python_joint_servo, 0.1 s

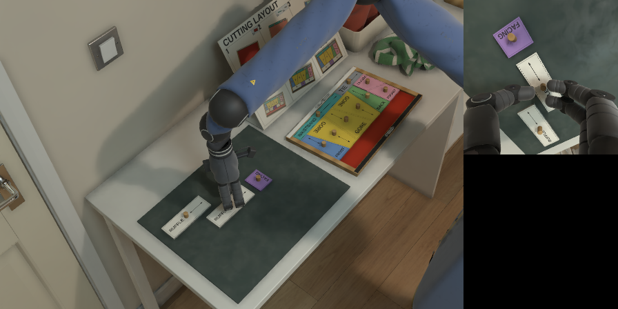R joints 121 -3 -111 93 -65 32 42, 670 231 45, -4 0 -100, -81 58 3, 17, tips 0 -21 159, 15 19 160, -15 19 160. Torso joints 442. Camera -47 860 1313, 48 -44 -76, -75 -66 -9
arm.servo_j([2.119, -0.048, -1.939, 1.627, -1.139, 0.563, 0.738])
arm.gripper.move(0.017)
arm.move_thumb(0.000, -0.021, 0.159)
arm.move_index(0.015, 0.019, 0.160)
arm.move_middle(-0.015, 0.019, 0.160)
torso.move(0.442)

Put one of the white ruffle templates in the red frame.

arm.servo_j([2.106, -0.066, -1.940, 1.608, -1.134, 0.550, 0.741])
arm.gripper.move(0.018)
